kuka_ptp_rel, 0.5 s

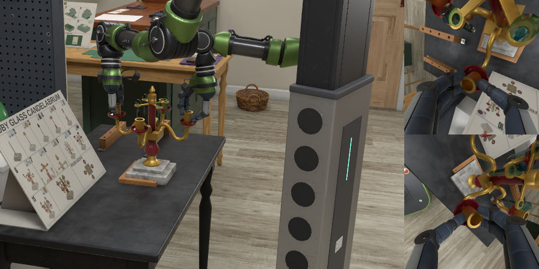R joints -31 -15 112 9 -106 40, 363 -81 962, 45 -5 -89, 88 -12 45, 20, tips 0 -19 145, 12 18 146, -12 17 146. L joints -21 24 66 -8 -103 -38, 584 5 963, 20 -37 -90, -50 76 -42, 20, tips 0 18 144, 12 -19 146, -12 -18 146. Torso joints 822. Base. Camera -648 1371 1491, 52 -79 -32, -83 -56 3

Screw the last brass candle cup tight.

R: PTP_REL {A1 -0.79, A2 5.16, A3 -4.36, A4 1.97, A5 14.06, A6 59.01}
R: GRIP(5.5)
L: PTP_REL {A1 0.59, A2 7.38, A3 -12.09, A4 -2.62, A5 18.65, A6 -57.67}
L: GRIP(4.9)
